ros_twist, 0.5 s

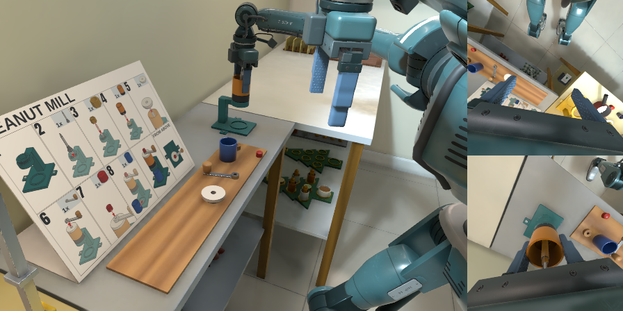R 415 -582 149, 1 0 -100, -37 93 0, 55. L 317 -3 341, 0 0 -100, -1 100 0, 110. Base. Camera 460 464 523, -3 -86 -52, -100 0 5

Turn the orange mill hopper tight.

right_twist: {linear: {x: -0.002, y: -0.001, z: -0.001}, angular: {x: 0.01, y: -0.03, z: -0.31}}
right_gripper: {position: 0.045}
left_twist: {linear: {x: 0.000, y: 0.000, z: 0.000}, angular: {x: 0.00, y: 0.00, z: 0.00}}
left_gripper: {position: 0.110}
cmd_vel: {linear: {x: 0.000, y: 0.000}, angular: {z: 0.000}}
